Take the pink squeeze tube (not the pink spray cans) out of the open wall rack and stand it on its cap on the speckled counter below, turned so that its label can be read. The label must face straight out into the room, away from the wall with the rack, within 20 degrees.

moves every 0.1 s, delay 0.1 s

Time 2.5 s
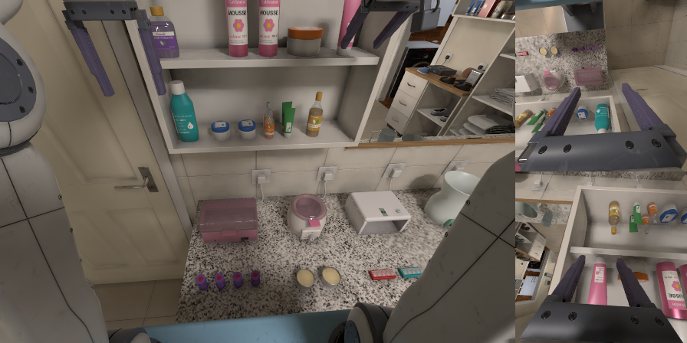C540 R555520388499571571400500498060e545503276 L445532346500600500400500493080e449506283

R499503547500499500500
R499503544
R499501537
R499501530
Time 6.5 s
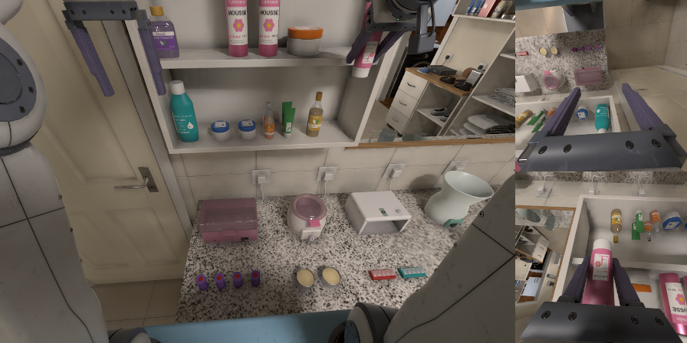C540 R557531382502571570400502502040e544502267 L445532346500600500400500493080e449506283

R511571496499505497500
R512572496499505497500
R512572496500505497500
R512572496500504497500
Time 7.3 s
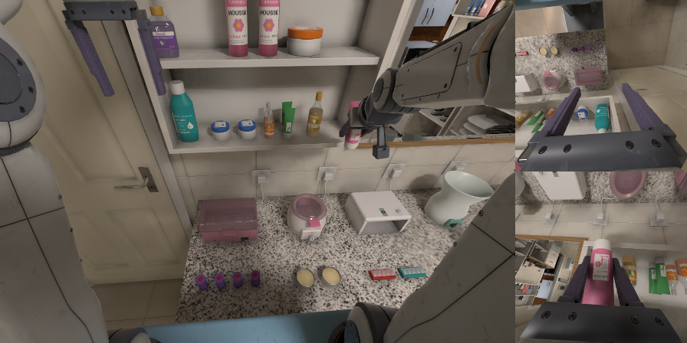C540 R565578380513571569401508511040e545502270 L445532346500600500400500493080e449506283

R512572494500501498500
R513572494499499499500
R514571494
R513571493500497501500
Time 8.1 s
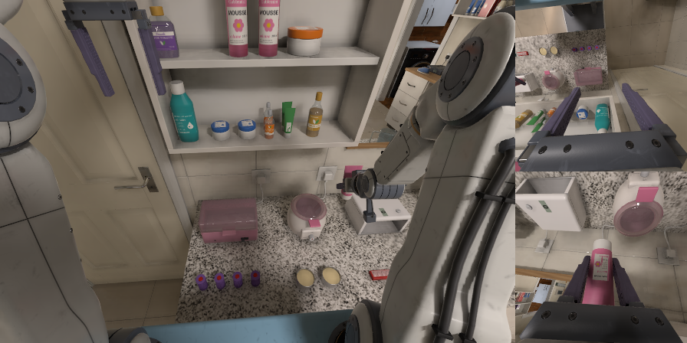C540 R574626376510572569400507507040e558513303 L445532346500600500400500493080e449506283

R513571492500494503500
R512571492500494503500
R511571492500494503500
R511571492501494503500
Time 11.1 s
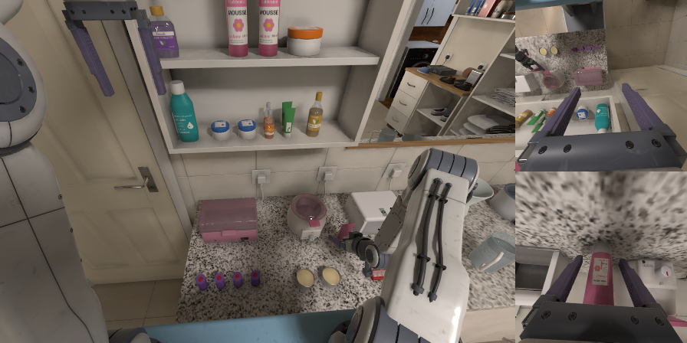C540 R582684370492571570401500489070e590566330 L445532346500600500400500493080e449506283

R504495468493500499500
R505493458491500499500
R505492451489500499500
R505492450489500499500
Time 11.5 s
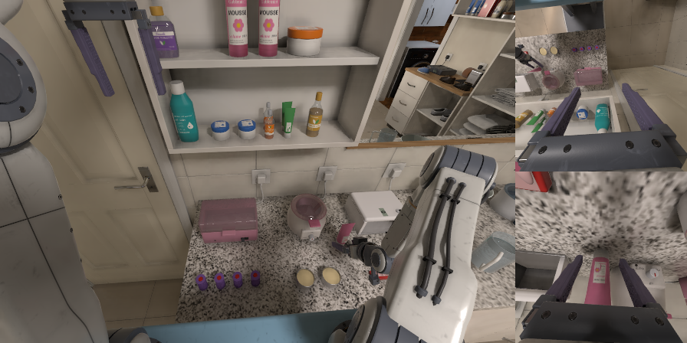C540 R583683360493576565401500489070e592562327 L445532346500600500400500493080e449506283

R504493456490500499500
R503495465492500499500
R502497478
R501499489
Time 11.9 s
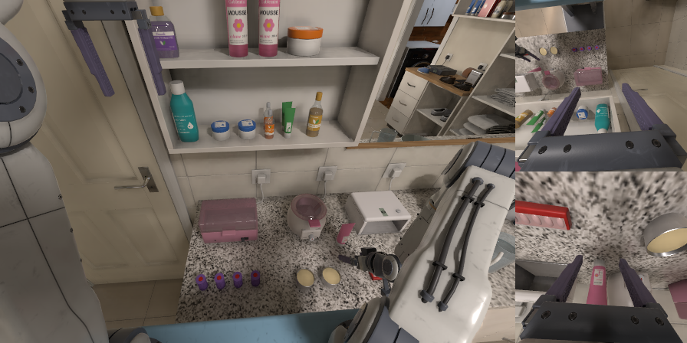C540 R584680346494583556401500489070e597555320 L445532346500600500400500493080e449506283

hold
hold
hold
hold
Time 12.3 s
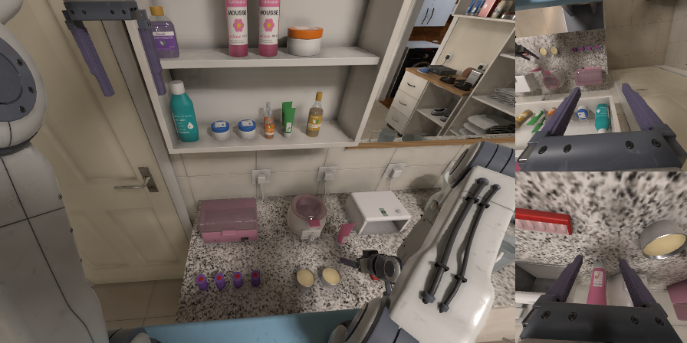C540 R585680345494583555401500489070e598555319 L445532346500600500400500493080e449506283

hold
hold
hold
hold
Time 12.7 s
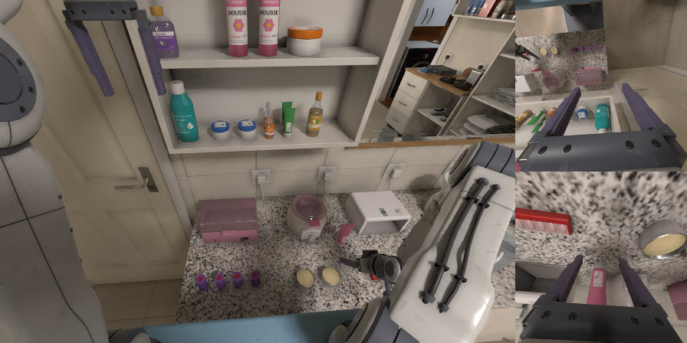C540 R585680345494583555401500489070e598555319 L445532346500600500400500493080e449506283

hold
hold
hold
hold
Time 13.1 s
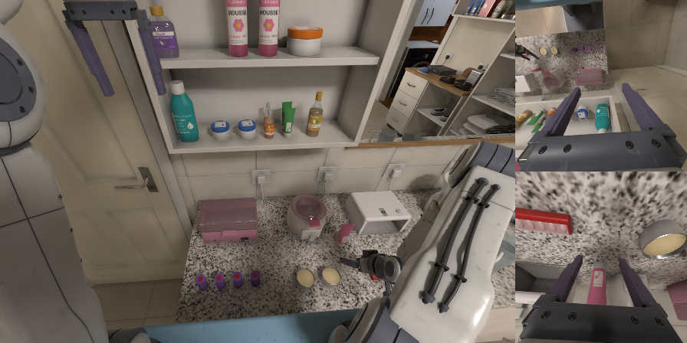C540 R585680345494583555401500489070e598555319 L445532346500600500400500493080e449506283

done
